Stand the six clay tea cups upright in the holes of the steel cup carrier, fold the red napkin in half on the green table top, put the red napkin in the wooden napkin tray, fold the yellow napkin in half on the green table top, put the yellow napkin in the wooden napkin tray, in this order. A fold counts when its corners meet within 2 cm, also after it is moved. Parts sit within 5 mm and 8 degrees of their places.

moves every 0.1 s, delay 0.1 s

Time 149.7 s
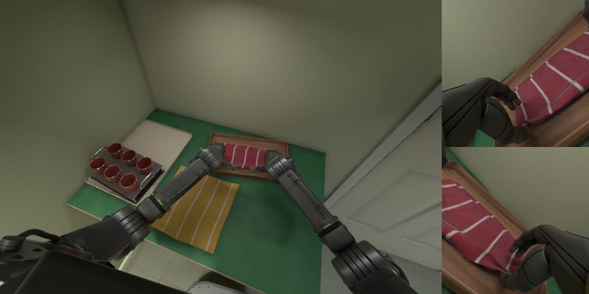C549 R545655361503598518517482597035t513515604i519563605m505563605r492534555l482533550e570608261 L497654369503598518484518403035t513484604i520437605m506437605r491466555l482467549e440614283 E514550

R500492499501500500500 L499492499501500500500
hold
R500498499
L500499499
hold
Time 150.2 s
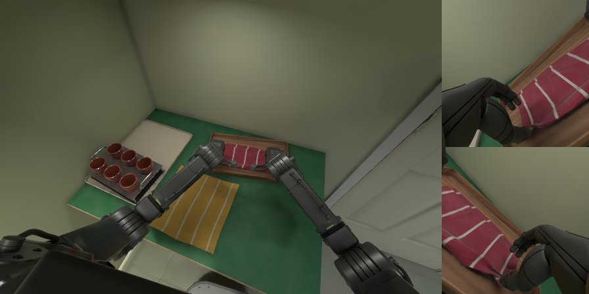C549 R545652361503598519516481597035t513515604i519563605m505563605r492534555l482533550e571608261 L497652369503598519484519403035t513484604i520437605m506437605r491466555l482467549e440614283 E514550

hold
hold
hold
R501499499 L501499498
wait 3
L500499500
L501500505
L503501513
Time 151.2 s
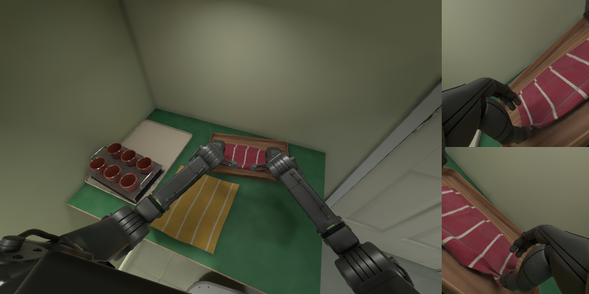C549 R545652361503598519516481597035t513515604i519563605m505563605r492534555l482533550e571608261 L497652369503598519484519403035t513484604i520437605m506437605r491466555l482467549e440614283 E514550

L506503524
L508505534
L509511536
L508516533
L505519522
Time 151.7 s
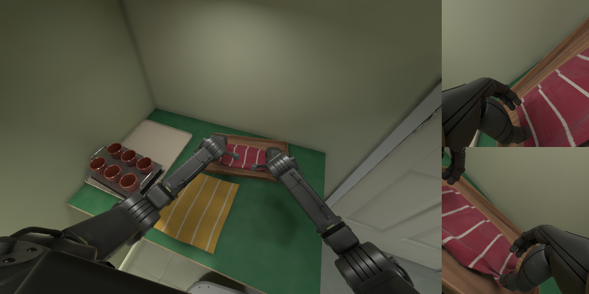C549 R545652361503598519516481597035t513515604i519563605m505563605r492534555l482533550e571608261 L500654380503598518484518403035t513484604i520437605m506437605r491466555l482467549e446610290 E514550

L503518512
L501513504
hold
hold
hold
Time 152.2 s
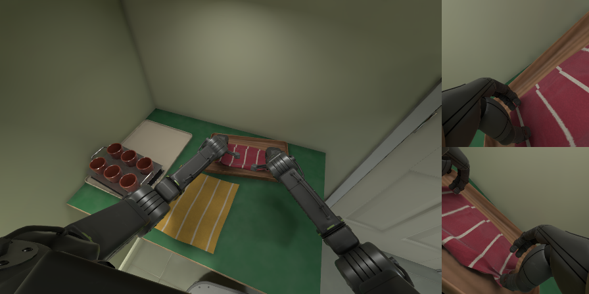C549 R545652361503598519516481597035t513515604i519563605m505563605r492534555l482533550e571608261 L501660385503598519484519403035t513484604i520437605m506437605r491466555l482467549e452607294 E514550

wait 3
L499500499
hold
L499501499
L500501499
L500501499
L501501501
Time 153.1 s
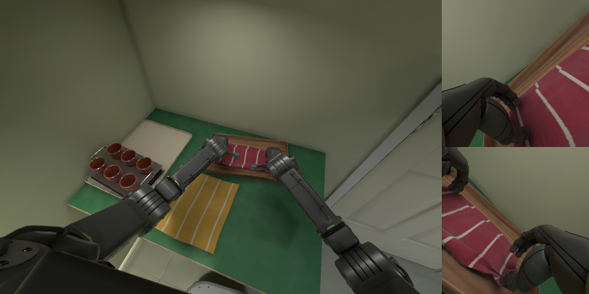C549 R545652361503598519516481597035t513515604i519563605m505563605r492534555l482533550e571608261 L501661385503598519484519403035t513484604i520437605m506437605r491466555l482467549e452607294 E514550

L504501504
L506500507
L508499509
L507499508
Lt501501500
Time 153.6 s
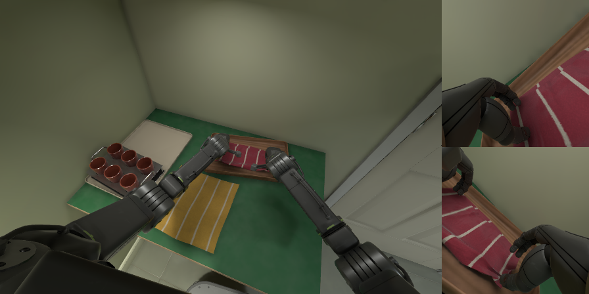C549 R545652361503598519516481597035t513515604i519563605m505563605r492534555l482533550e571608261 L503661388503598518484518403035t512484604i520437605m506437605r491466555l482467549e456605296 E514550

hold
hold
hold
L500494499t501500501
L500489499
L500481499t501499500
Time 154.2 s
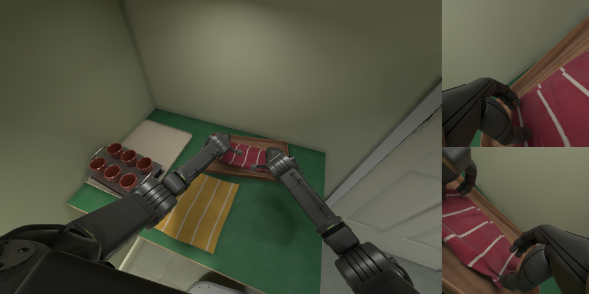C549 R545652361503598519516481597035t513515604i519563605m505563605r492534555l482533550e571608261 L504659388503598519484519403036t513485605i520437605m506437605r491466555l482467549e456605297 E514550

L500475498t500499500
L499475498
L500479498
L500486499
hold
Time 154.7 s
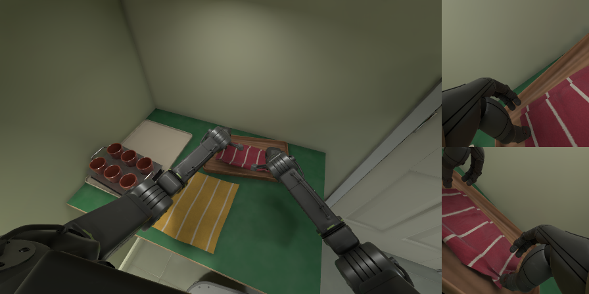C549 R545652361503598519516481597035t513515604i519563605m505563605r492534555l482533550e571608261 L504652388503598519484519403035t513484605i520437605m506437605r491466555l482467549e454605297 E514550

hold
hold
hold
R499497496t500497500i500503500m500503500 L497497493t500502500i500498500m500498500
R499494492t500492500i500509500m500509500 L495495485t500508500i500492500m500492500
R499490486499500500500t500489500i500511500m500511500 L490492472499500500500t500512500i500489500m500489500
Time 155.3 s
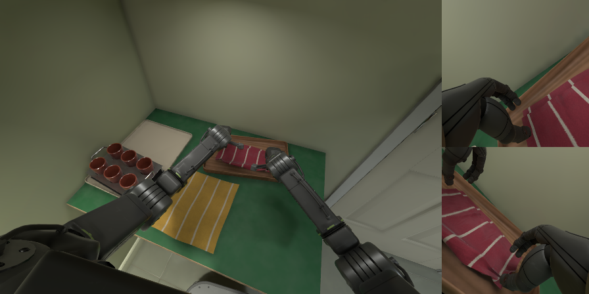C549 R545652361503598519516481597036t513515604i519564605m505564605r492534555l482533550e571608261 L504651388503598519484519403035t513485605i520436605m506437605r491466555l482467549e453605296 E514550

R498487480498500500500 L487489460498500500500
R497486472497500500500 L484488449497501500500
R497488465497501500500 L483490441497501500500
R496493456496502500500 L483495435496502501500e464517464
R496499448495502501500 L484501432495502501500e465514463
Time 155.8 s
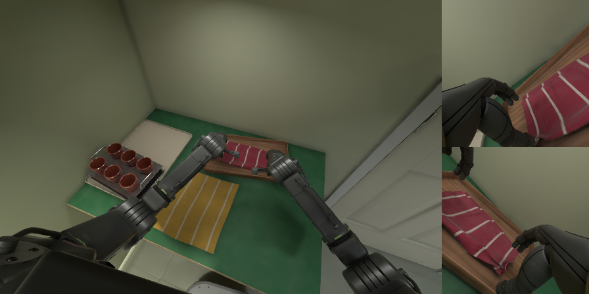C549 R544647353503599516517483597058t512504604i520574605m505574605r492534555l482533550e574610256 L499647373503599517483517403058t513496605i520426605m506426605r491466555l482467549e442612286 E514550

R495504441494503501500 L486506430494503501500
R494508437494503501500 L487509429493504501500
R494510435494503501500e511509458 L488510428493504501500
R494511435494503501500e510507459 L488511429493504501500
R494511439494503501500e509505461 L489510434494503502500
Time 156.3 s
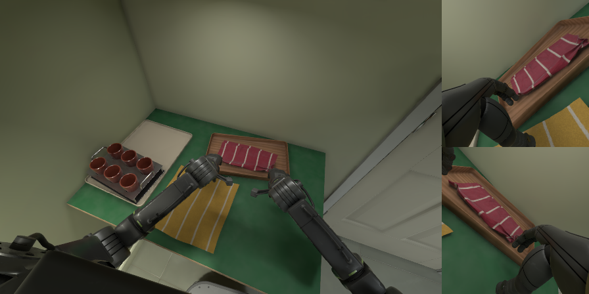C549 R542649331502600510521490597058t513504604i520574605m505575605r492534555l482533550e579615241 L493649346502600510479510403058t513497605i520426605m506426605r491466555l482467549e429618271 E514550

R495509446494503501500e507503465 L490510441494503502500
R496507457495503501500 L492508453
R497505469 L494506465
R498504481 L497503479498501500500
R499502490
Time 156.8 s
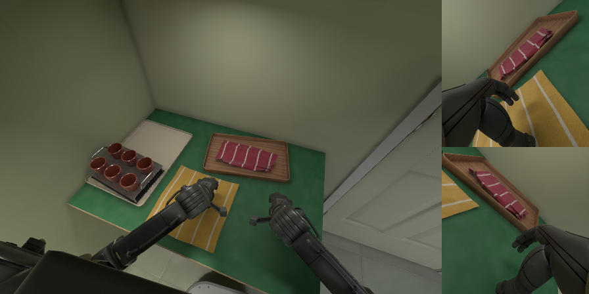C549 R540652310501600503525497597058t513504604i520574605m505575605r492534555l482533550e582616227 L489653323501600503476503403058t513497605i520426605m506426605r491466555l482467549e420618257 E514550

R500501496499500500500
R500500498 L500500498
hold
hold
B500501500
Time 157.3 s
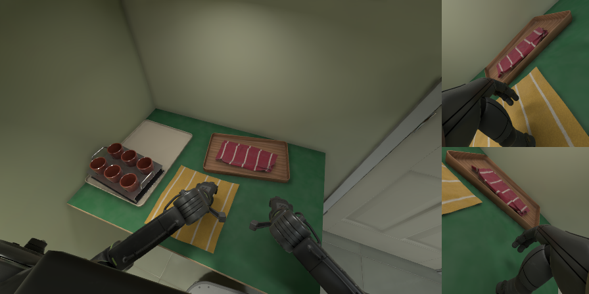C549 R540653308501600502525498597058t513504604i520574605m505575605r492534555l482533550e582616226 L489653321501600502475502403058t513497605i520426605m506426605r491466555l482467549e420618256 E514550

B500507498
B499519494
B499532490
B499544487
B499553484
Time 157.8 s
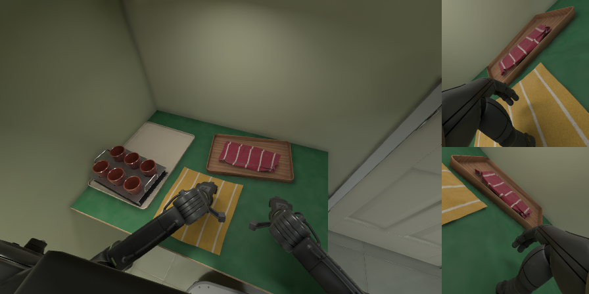C549 R539653309501600502525498597058t513504604i520574605m505575605r492534555l482533550e580617227 L488653322501600502475502403058t513497605i520426605m506426605r491466555l482467549e418618256 E514550

B499558482
B499560482
B499558483
B499554484
B500546486
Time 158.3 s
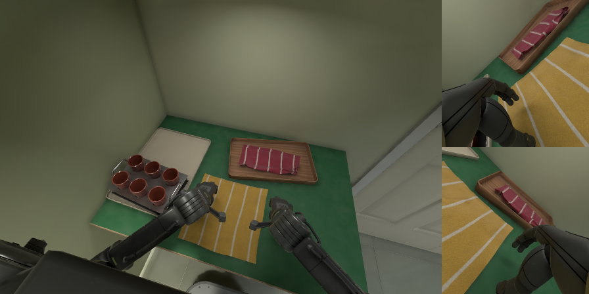C549 R540653308501600502525498597058t513504604i520574605m505575605r492534555l482533550e583616226 L489653322501600502475502403058t513497605i520426605m506426605r491466555l482467549e421618256 E514550

B500535489
B500522493
L504499498500500501500 B499509497
hold
hold
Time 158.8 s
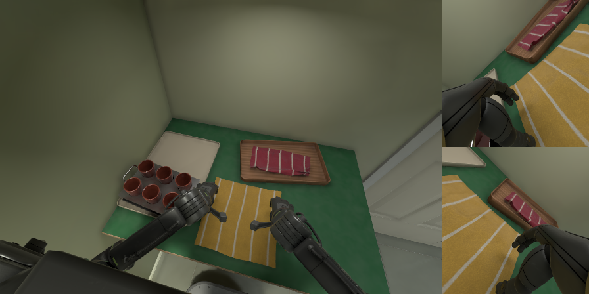C549 R541653308501600502525498597058t513504604i520574605m505575605r492534555l482533550e583616225 L490653321501600502475502403058t513497605i520426605m506426605r491466555l482467549e421618256 E514550

hold
hold
hold
hold
L500499499
